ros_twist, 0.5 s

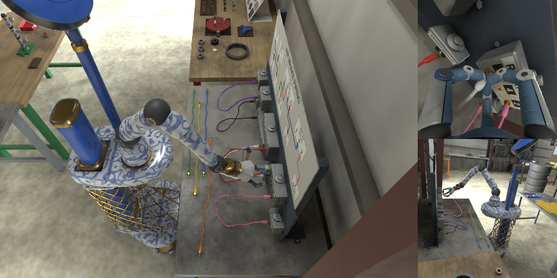R 679 -142 211, 87 7 -48, 31 -84 44, 8, tips 0 -15 131, 6 3 126, -13 7 132. Base. Camera 475 -745 1305, -4 59 -81, 100 3 -3

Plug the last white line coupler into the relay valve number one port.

twist: {linear: {x: -0.030, y: -0.001, z: -0.008}, angular: {x: 0.00, y: 0.01, z: -0.04}}
gripper: {position: 0.000}
thumb: {thumb_x: 0.000, thumb_y: -0.021, thumb_z: 0.013}
index: {index_x: 0.004, index_y: 0.002, index_z: 0.004}
middle: {middle_x: -0.027, middle_y: 0.017, middle_z: 0.023}
cmd_vel: {linear: {x: 0.000, y: 0.000}, angular: {z: 0.000}}
